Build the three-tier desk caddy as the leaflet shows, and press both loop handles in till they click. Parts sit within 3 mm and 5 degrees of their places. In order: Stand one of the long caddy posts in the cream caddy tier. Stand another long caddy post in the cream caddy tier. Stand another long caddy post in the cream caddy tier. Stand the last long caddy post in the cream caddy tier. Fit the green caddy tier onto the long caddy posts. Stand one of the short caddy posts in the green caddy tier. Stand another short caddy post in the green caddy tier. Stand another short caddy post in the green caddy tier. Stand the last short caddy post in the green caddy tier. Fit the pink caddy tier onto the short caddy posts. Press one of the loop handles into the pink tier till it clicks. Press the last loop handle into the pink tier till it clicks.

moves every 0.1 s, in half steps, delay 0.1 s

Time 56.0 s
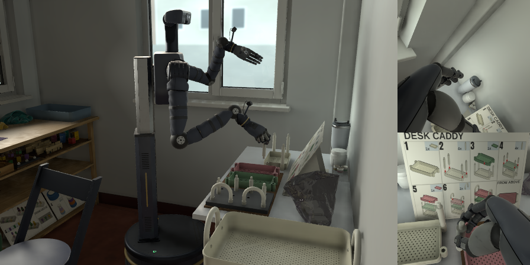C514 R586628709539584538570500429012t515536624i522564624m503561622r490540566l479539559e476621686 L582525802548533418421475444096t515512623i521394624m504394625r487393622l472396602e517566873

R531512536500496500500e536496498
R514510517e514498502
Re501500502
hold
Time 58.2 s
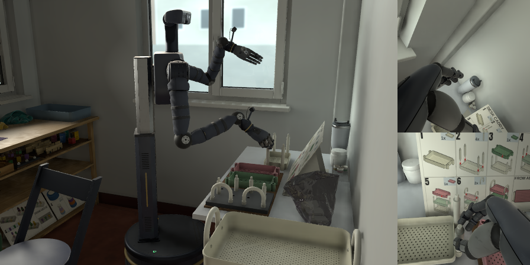C514 R590636716539584537572497431023t515530625i522569624m503567622r490540566l479539559e481620687 L582525802548533418421475444096t515512623i521394624m504394625r487393622l472396602e517566873

R453468456482492499500i501500500m502501501e465488450
R436490443471488498500m502501501e439480433
R427506436468486495500e419470428
R425516436466486494500e410462431
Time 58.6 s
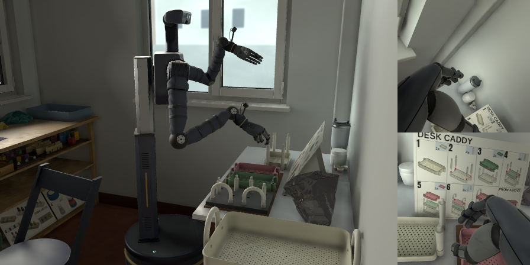C514 R581630707538588528576488436035t515522625i523572625m506571625r490540566l479539559e474618677 L582525802547533418421475444096t515512623i521394624m504394625r487393622l472396602e517566873

R425522436467488492500e403456440
R427524436467490492500e400448449
R425526436467490490500e398444463
R425530436468490488500e395442481
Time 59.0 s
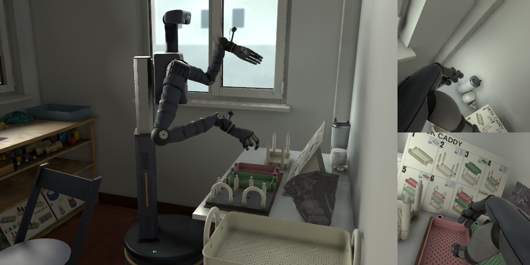C514 R565634692541591509580469448035t515522625i523572625m506572625r490540566l479539559e453608664 L582525802547533418421475444096t515512623i521394624m504394625r487393622l472396602e517566873

R425532436469492486500e394446504
R425532436469494486500e397452532
R427534438471496485500e402464560
R434536442475496486500
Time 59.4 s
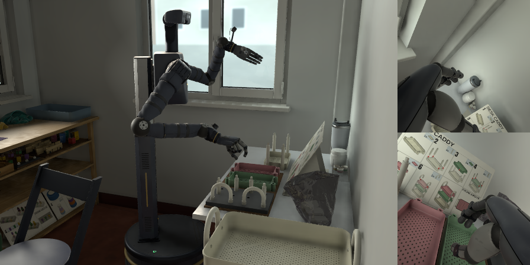C514 R549640677550586491579451463035t515522625i523572625m506572625r490540566l479539559e430597664 L582525802548533418421475444096t515512623i521394624m504394625r487393622l472396602e517566873

R450536458480498490500
R468530476487500494500e470504564
R484518489495500496500e490502526
hold
